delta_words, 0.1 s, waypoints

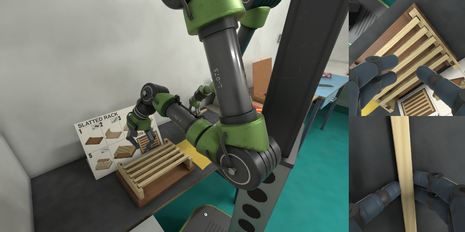R 142 716 1223, 0 100 0, 70 0 -72, 11, tips 0 -14 144, 12 14 146, -12 13 146. L -137 463 554, 1 100 -1, -99 1 13, 22, tips 0 20 145, 12 -19 146, -12 -19 146. Base. Camera 734, -1 51 86, 100 2 0

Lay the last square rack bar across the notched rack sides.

R away 1 tipaway 0 close 11t500511495i500490496m500491496 L near 1 close 1t500500500i500501500m500501500 B500500500
